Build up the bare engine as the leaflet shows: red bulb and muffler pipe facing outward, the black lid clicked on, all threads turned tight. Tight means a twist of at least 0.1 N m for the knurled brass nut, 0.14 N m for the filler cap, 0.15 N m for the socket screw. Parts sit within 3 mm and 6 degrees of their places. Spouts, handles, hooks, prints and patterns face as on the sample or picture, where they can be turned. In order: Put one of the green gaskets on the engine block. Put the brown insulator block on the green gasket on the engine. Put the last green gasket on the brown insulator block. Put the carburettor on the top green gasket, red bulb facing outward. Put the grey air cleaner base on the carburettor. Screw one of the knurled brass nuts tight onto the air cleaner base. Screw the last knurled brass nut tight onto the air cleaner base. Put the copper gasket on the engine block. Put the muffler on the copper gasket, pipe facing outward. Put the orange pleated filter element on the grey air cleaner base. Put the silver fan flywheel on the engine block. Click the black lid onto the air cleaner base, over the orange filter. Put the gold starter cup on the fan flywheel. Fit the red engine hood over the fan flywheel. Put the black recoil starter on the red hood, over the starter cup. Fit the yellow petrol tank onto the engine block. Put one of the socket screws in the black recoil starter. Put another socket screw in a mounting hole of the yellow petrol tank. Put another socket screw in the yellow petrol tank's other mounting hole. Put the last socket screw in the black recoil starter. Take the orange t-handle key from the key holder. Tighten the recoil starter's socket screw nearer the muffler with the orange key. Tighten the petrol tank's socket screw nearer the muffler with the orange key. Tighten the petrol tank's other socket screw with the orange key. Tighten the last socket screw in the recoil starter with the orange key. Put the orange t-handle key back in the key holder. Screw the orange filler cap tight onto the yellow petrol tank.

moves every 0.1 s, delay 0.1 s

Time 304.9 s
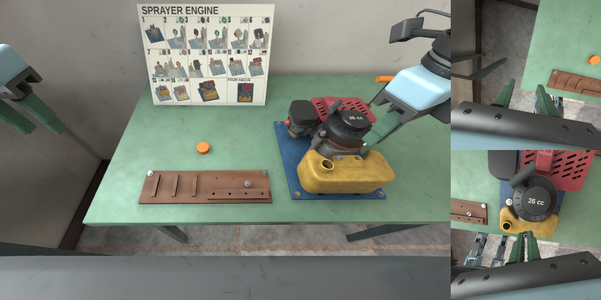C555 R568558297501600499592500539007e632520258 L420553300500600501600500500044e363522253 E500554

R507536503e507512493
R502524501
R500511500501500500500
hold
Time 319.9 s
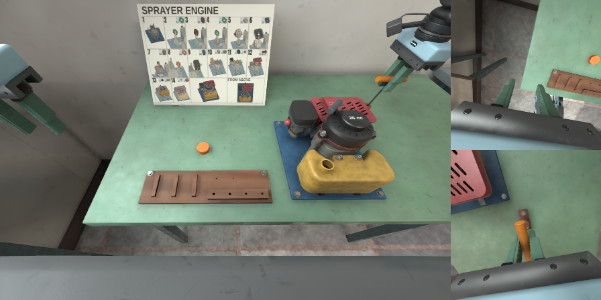C555 R612571356501600502497498600015e617529279 L420554300500600501600500500044e363522253 E500554

R499488499
R499484500
R500481500
R500480499
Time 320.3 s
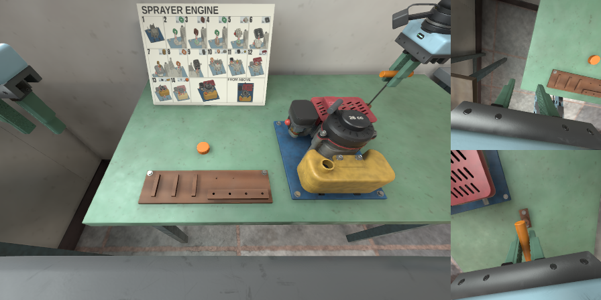C555 R612566356501600502497498600015e616526279 L420553300500600501600500500044e363521253 E500554

R498477498499499500500
R496473495499494500500
R487472482500478500500
R477472468500462500500
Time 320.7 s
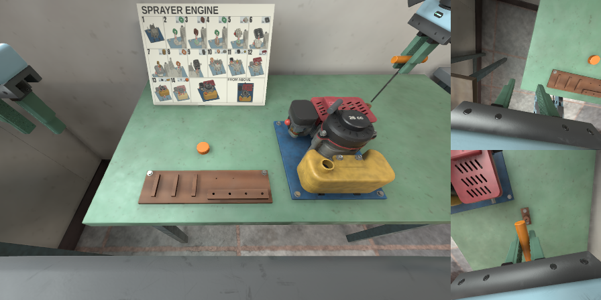C555 R612556355501600501494499600015e614521279 L420553300500600501600500500044e363521253 E500554

R472474461500453500500e522491476
R470476459499450500500e518486476
R470479458498450500500e514489480
R470481458498450500500e512496483
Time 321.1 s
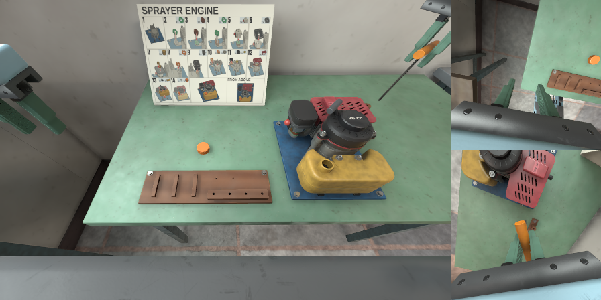C555 R601545339500600502435499576015e623517270 L420553300500600501600500500044e363521253 E500554

R470484458499449500500e510499487
R471486459499449500500e508497488
R471492460499451499500e507499490
R473500463499455499500e506501492
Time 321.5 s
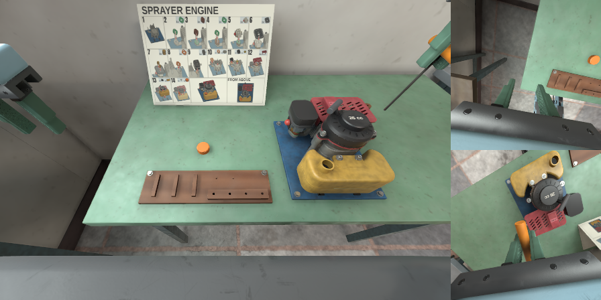C555 R588537321501600500400501510015e627516264 L420553300500600501600500500044e363521253 E500554

R483509476499472500500
R494514491499489501500
R499511499
hold
